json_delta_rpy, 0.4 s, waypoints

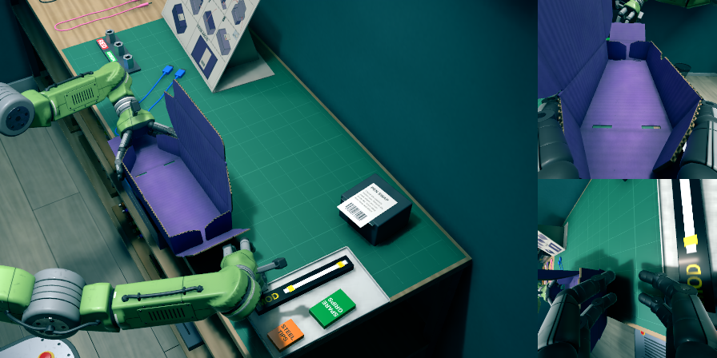R 595 -265 864, 43 60 -68, -1 -75 -66, 32, tips 19 -24 146, 18 24 146, -18 24 146, -18 -24 147. L 559 132 833, 0 -93 -36, -100 0 0, 126, tips 19 89 137, 18 -86 139, -18 -88 138, -18 87 138. Base. Camera 205 -1008 2033, 35 58 -73, 86 -51 0

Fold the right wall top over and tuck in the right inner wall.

{"right": {"position": {"x": -0.8, "y": 14.4, "z": -10.0}, "rotation": {"roll": 4.4, "pitch": -1.2, "yaw": -1.0}, "thumb": {"thumb_x": -0.9, "thumb_y": -0.6, "thumb_z": 0.1}, "index": {"index_x": 0.0, "index_y": 0.7, "index_z": 0.3}, "middle": {"middle_x": 0.0, "middle_y": -0.4, "middle_z": 0.2}, "ring": {"ring_x": 0.0, "ring_y": 0.3, "ring_z": -0.1}}, "left": {"position": {"x": -0.1, "y": 0.5, "z": 0.2}, "rotation": {"roll": 0.2, "pitch": 0.2, "yaw": -0.3}, "thumb": {"thumb_x": 0.0, "thumb_y": -1.2, "thumb_z": 0.9}, "index": {"index_x": 0.0, "index_y": 1.0, "index_z": 0.2}, "middle": {"middle_x": 0.0, "middle_y": 0.4, "middle_z": -0.2}, "ring": {"ring_x": 0.0, "ring_y": 0.3, "ring_z": -0.1}}, "base": {"forward": 0.0, "left": -0.2, "turn_left": 0.0}}
